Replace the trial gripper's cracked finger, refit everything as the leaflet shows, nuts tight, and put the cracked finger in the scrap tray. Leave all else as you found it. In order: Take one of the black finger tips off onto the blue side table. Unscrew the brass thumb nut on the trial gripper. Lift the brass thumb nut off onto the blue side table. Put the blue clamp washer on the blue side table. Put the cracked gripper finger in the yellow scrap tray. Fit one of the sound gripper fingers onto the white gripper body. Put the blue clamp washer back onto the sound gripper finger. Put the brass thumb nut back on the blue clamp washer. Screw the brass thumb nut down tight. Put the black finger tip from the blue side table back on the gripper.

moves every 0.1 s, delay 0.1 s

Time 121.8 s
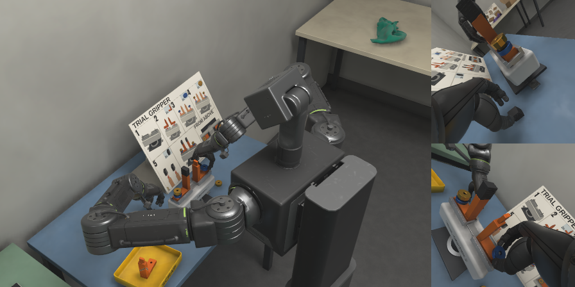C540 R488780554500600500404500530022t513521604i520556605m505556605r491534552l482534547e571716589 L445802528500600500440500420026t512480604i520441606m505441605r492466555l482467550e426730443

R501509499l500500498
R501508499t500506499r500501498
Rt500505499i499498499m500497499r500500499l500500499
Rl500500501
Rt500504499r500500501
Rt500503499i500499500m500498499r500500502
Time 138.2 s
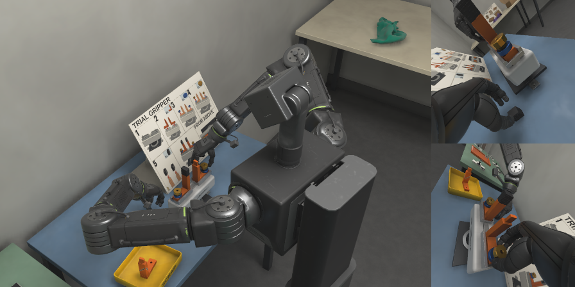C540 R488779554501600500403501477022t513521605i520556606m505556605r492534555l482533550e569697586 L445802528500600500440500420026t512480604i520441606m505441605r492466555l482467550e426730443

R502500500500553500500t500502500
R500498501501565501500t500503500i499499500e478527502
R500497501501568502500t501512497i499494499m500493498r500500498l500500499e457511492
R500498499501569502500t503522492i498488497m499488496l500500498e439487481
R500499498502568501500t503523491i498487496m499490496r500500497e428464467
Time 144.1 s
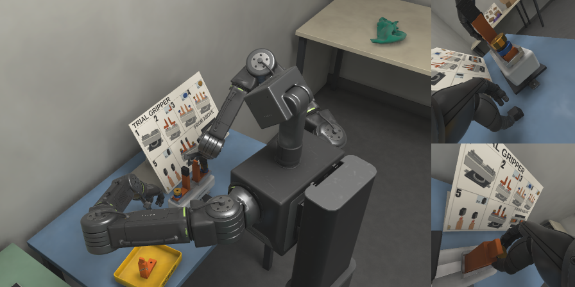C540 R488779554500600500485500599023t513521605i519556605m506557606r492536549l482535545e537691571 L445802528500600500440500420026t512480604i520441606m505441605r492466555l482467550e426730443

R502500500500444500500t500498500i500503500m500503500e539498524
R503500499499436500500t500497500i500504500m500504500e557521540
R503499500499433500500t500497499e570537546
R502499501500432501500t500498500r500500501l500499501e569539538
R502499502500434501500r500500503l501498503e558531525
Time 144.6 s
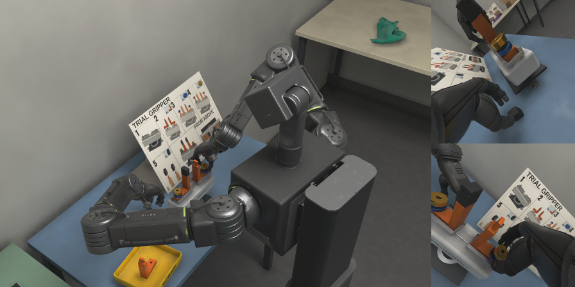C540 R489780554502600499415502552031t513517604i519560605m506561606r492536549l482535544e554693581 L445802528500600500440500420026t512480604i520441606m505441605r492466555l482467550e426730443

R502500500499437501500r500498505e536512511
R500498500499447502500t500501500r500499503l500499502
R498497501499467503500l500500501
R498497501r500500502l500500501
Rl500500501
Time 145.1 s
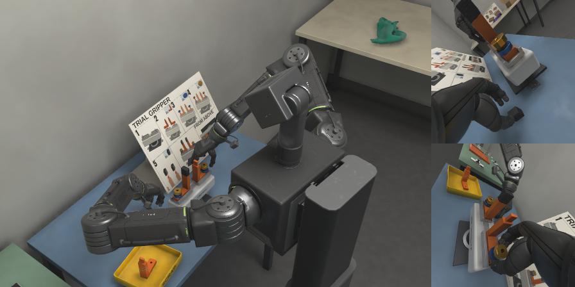C540 R489780554501600500403501477031t513517605i519561605m506561606r492535553l482533547e569696586 L445802528500600500440500420026t512480604i520441606m505441605r492466555l482467550e426730443

Rl500500501
Rl500500501
Rt500505500i500496500m500495499r500499501l500500502
hold
R501500499500501500500i500496500m500495500e503507503
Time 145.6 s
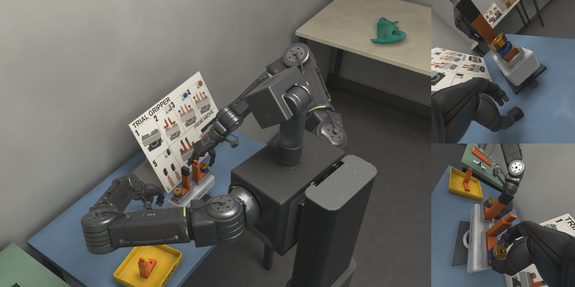C540 R489779554500600500403500476027t513520605i519559605m506559605r492534555l482533549e569695585 L445802528500600500440500420026t512480604i520441606m505441605r492466555l482467550e426730443

Rt500510498i500496499m500495499e504510504
R502500498500510500500t503528489i499487496m499487495r500500498l500500498e508522507
R502501499500531499500t506542476i498479491m499480489e506535509
R501500499500551500500t506538479i498480493m499481491r500500497l501500498
R500499499501564501500t507532484i497483494m498484492l501501498e479528503
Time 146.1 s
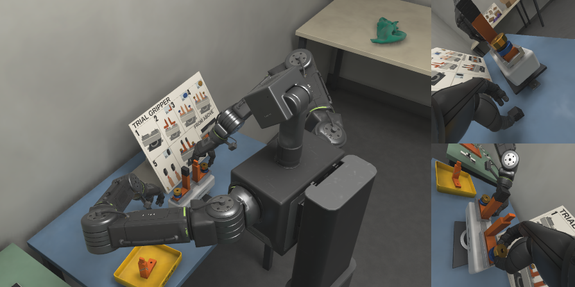C540 R489780554502600500400502497018t510526603i521555604m508556605r492534554l482533548e571702588 L445802528500600500440500420026t512480604i520441606m505441605r492466555l482467550e426730443

R500499499501568502500t508526488i496487496m496486494r500500498e459511494
R500499499501569502500t507518493i496491497m498490496r500500498l500500498e440488482
R499499499501568501500t505512496i498494498m499494498r500500498l500500498e430464469
R500499499502568500500t504508498i499496499m499496499r500500498e425449453
R500498500502560499500t503506499i499498500m500498500r500500498l500500498e437452450
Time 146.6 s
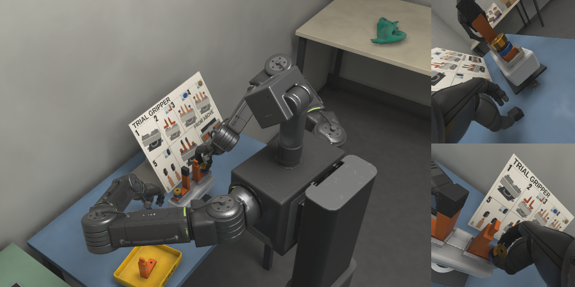C540 R489780554500600498446502584020t513524604i520556605m505555604r492533551l482534545e554704584 L445802528500600500440500420026t512480604i520441606m505441605r492466555l482467550e426730443

R500498500502539500500t503508498i499496499m500497499r500501498
R501498500502518500500t503516495i499493498m500494497l500501499
R501499501t504520493i499491497m500491496l500501499e493495493
Rt504523492i499489497m499489496r499501499
Rt505529488i499487496m499488495l500501499
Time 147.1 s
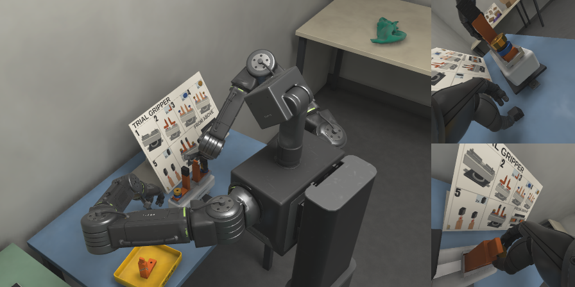C540 R489780554500600500487500599019t513523604i519556604m505555604r492534548l482535544e537692572 L445802528500600500440500420026t512480604i520441606m505441605r492466555l482467550e426730443

hold
Rt503518494i499492498m500493497
R501499500500498500500t500503500i499499500m501499500l500499500e500496498
R500499500500488500500t500499500i499501500m501501500e503487496
R500499501500467500500t500498500i500501500m500502500e515483502
R501499500500448500500t500498500i500502500m500502500r501500500e533492517
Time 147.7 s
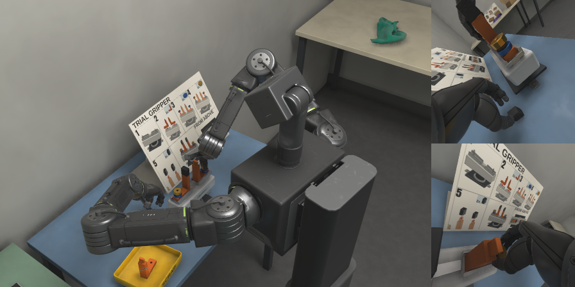C540 R489780554500600500483500599021t513522605i519557605m505555605r491535548l482535543e537690571 L445802528500600500440500420026t512480604i520441606m505441605r492466555l482467550e426730443

R502500499499437500500t500498500i500503500m500502500e554512537
R503500500499434500500i500502500m500502500e567534546
R503500501499433500500i500500499e570541542
R503499501500434501500i500499500e561535529
R502499500500436501500t500499500i500501500m500501500r499500502l500500502e544519516
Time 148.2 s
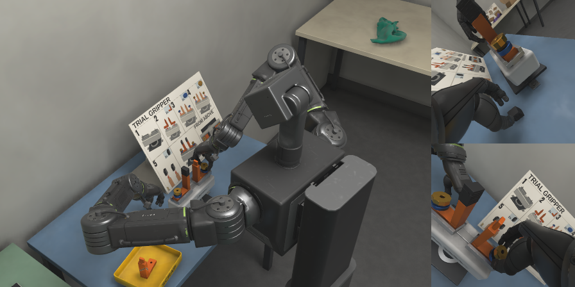C540 R488780554502600499412502548027t513519605i519559605m505559605r492535548l482534543e559695583 L445802528500600500440500420026t512480604i520441606m505441605r492466555l482467550e426730443

R501499500499442502500m500502500r499499503l500499503
R499498500499461503500
R498497501
Rr500500502l500500502
R501500500499499500500i501501501l500500502
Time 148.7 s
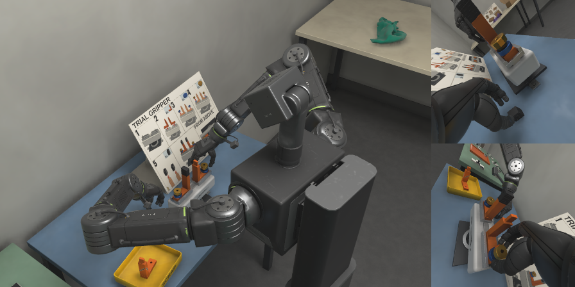C540 R488780554500600501403500477029t513518605i519560605m505561605r491534551l481533546e569696586 L445802528500600500440500420026t512480604i520441606m505441605r492466555l482467550e426729443

Rl500500502
Rr500500502l501500501
Rt500499500l501500501
R501499499r500500502l501500501
Rr500500502l500500501
Rt500505500i500494500m500496501l500500502
Re501504501
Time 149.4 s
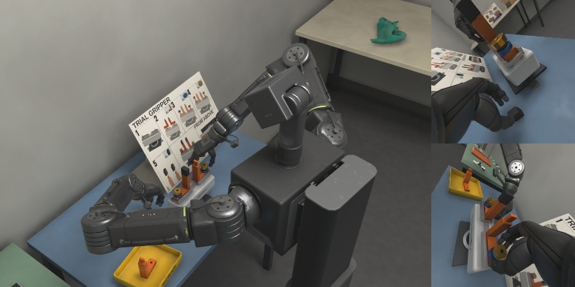C540 R489780554500600500403500476031t513518604i520561606m505561605r492534554l482533549e569695585 L445802528500600500440500420026t512480604i520441606m505441605r492466555l482467550e426729443

R501500499500501500500m500496500
R501500499500502500500t501513497i499493498m500494498r500500499l500500499e504510504
R502501498500513499500t502523492i498488496m500490496r500500497l500500498e508525508
R502501499500535499500t501518494i498491497m500493497l501500498
R501500500501555500500i499491497m500492497l501500498
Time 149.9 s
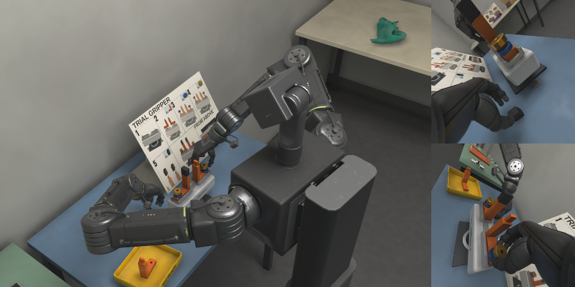C540 R489780554501600500402501480020t513523604i520555605m505556605r492534554l482533549e570699587 L445802528500600501440500420026t512480604i520441606m505441605r492466555l482467550e426730443

R500499501501566501500t503516495i499490497r500500498l501501498e475525501
R500499500501568502500t503516495i498488497m500490496r500500498e455509492
R500499500501568501500i498490497m500490497r500500498l500500498e438485480
R500499499501568501500t501514496i498492498m500493498r500500498l500500498e428462465
R501499500502568500500t501512497i499493498m499495498r500500498e426447450
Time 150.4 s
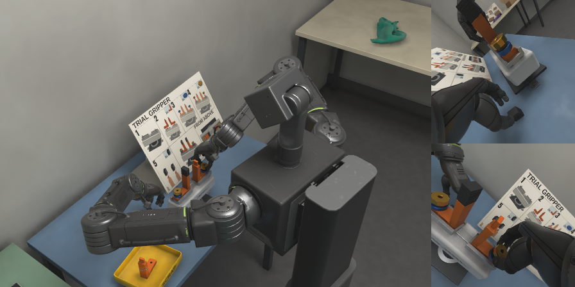C540 R489780554501600498425502566019t513524604i520555605m505556605r492534551l482534546e559707586 L445802528500600500440500420026t512480604i520441606m505441605r492466555l482467550e426729443

R501498500503556500500t501509498i499495499m499496499r500501498l500500498e442453452
R501498500503535499500t502508498i499496499m500497499r500501498
Rt502507498l500501499
R502499501t503506499i499496499m500497499r500501499
Rr500501500
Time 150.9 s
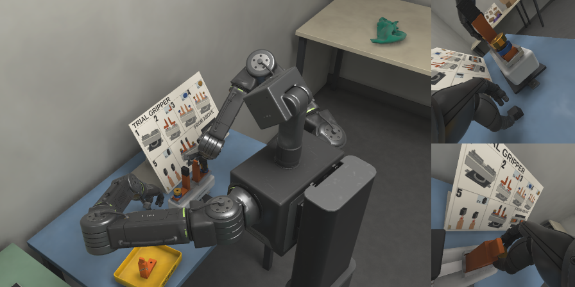C540 R488780554500600500487500599020t512523604i520555605m505557605r492535548l482534544e537692572 L445802528500600501440500420026t512480604i520441606m505441605r492466555l482467550e426730443

R502499500500500500500t502509498m500496499
R502499500500499500500t501505499i500498499m500498499e500497499
R502499500500497500500t499500500i501500500m500501500r500499500e500493497
R501499500500484500500t499499500i500501500e505485496
R501500500500463500500t500498500i500502500m500502500
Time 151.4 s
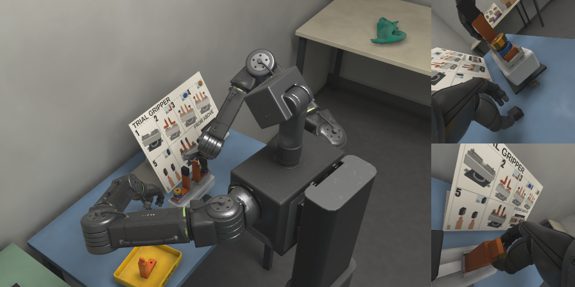C540 R488780554501600500486500599022t513522605i521556605m505557605r492535548l482535544e537691571 L445802528500600501440500420026t512480604i520441606m505441605r492466555l482467550e426729443

R502500500499445500500t500498500i499502500m500503500e538496522
R503500500499436500500t500498500i500503500m500503500e556517539
R503499500499433501500t500498500i500504500r500500501l500499501e568535545
R502499501499433501500i500503500e570540540
R502499501500434501500m500501500r500499505l501498503e561533528
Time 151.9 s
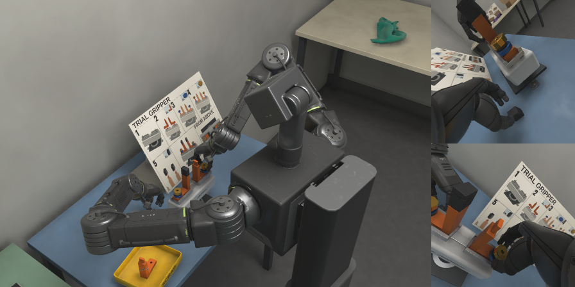C540 R488780554502600499421502562028t513519605i520559605m505560605r492535548l482535544e554692581 L445802528500600501440500420026t512480604i520441606m505441605r492466555l482467550e426730443

R502500501499437501500l501498503e540514513
R501499500499445502500l500499504
R498497501499465503500r500500502
Rr500500502l500501502
hold
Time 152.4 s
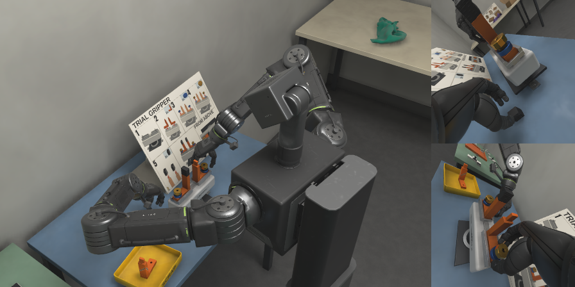C540 R489780554502600500402502479030t513518605i520561605m505561605r492534553l482532548e569696586 L445802528500600500440500420026t512480604i520441606m505441605r492466555l482467550e426730443

hold
Rr500500501l500500501
Rt500504500i500496500m500496500
R501500499t500505500i500495500m500495500
R501500499500501500500m500495500e503506503
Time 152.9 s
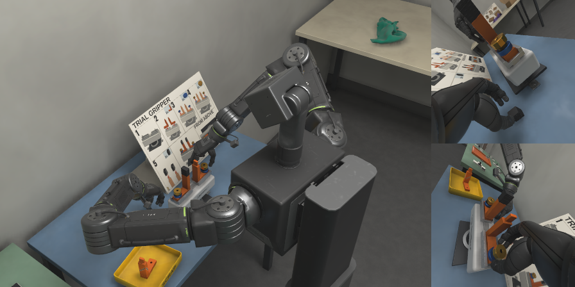C540 R488780554500600500403500476029t513519605i520560605m505560605r492534555l482533550e569695585 L445802528500600500440500420026t512480604i520441606m505441605r492466555l482467550e426730443

Rt500511498i499495499m500496499r500500499l500500499e504510504
R502500498500508500500t503527490i498487496m500489495r500500498l500500498e508520507
R502501498500528499500t503530487i498485495m500487494r500500497l501500498e507534509
R501500499500550500500t503526490l501500498
R500499500501564501500t504522491i498487496m499489496r500500498l501501498e479530502
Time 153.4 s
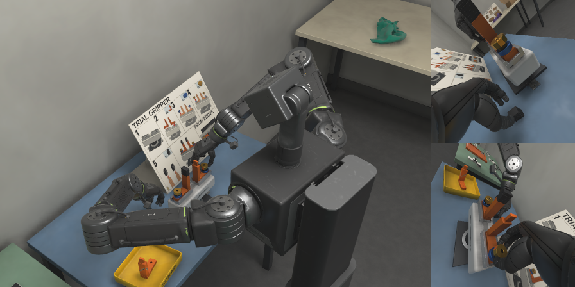C540 R489780554502600500401502487018t511525604i520556605m505556604r492534554l482533549e571702588 L445802528500600500440500420026t512480604i520441606m505441605r492466555l482467550e426730443

R500499500501568502500t505520493i498489497m499490497r500500498e461514495
R500499499501568502500t504516495i498491498m499492498r500500498l500500498e443490484
R500499499501568501500t503511497i498493499m500495499r500500498l500500498e430468470
R500499500501568500500t502508498i499495499m500497499r500500498e425450454
R500499500502562500500t502506499i499496499m501498500r500500498l500500498e435451450
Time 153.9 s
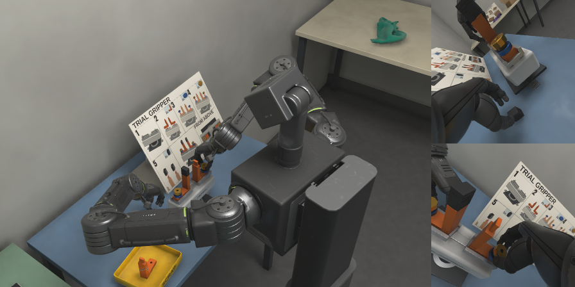C540 R489780554500600498436502576019t513524604i520556605m505555605r492534551l482534546e554705584 L445802528500600500440500420026t512480604i520441606m505441605r492466555l482467550e426730443

R501499500502541500500t502505499i499497499m501499500r499501499l500501499e458467462
R501498500502520500500t502504499i499498499
Rt502503499m500499499r500501501l500500501
Rr500501502l500499502
Rt503505499r500500502
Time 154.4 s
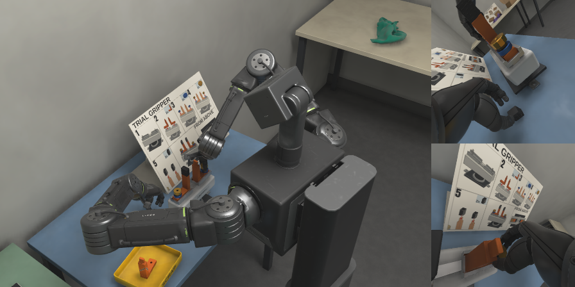C540 R488780554500600500487500599021t512522605i520556605m505556605r492534549l482534544e537692572 L445802528500600500440500420026t512480604i520441606m505441605r492466555l482467550e426729443

Rt502504499i500498500m500499500r500500501
R501500500500498500500t500501500i500499500m500500501r500500499l500501499e500497498
R501500500500489500500t500499500i500501500m500501500e502489495
R501500500500469500500t500498500i500502500m500502500e513484501
R501500500500450499500t500498500i500503500m500503500e530492516
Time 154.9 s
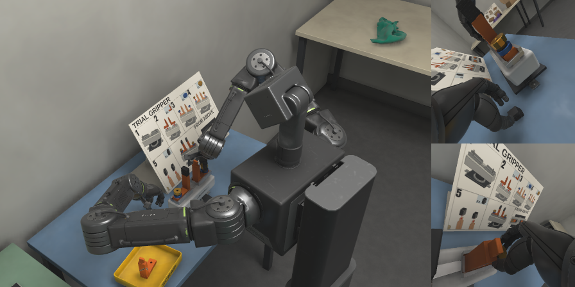C540 R488780554500600500483500599023t512521605i520557605m505556605r492535550l482534545e537690571 L445802528500600500440500420026t512480604i520441606m505441605r492466555l482467550e426730443

R502500499499438499500t500497500i500503500m500503500e550512535
R503499500499434500500m500503500e567531546
R503499501499433501500t500498500r500499501l500499501e570541542
R503499502500434502500i500501500r500500502l501499502e564536531
R502500501500436501500r500500503l500499503e546521517
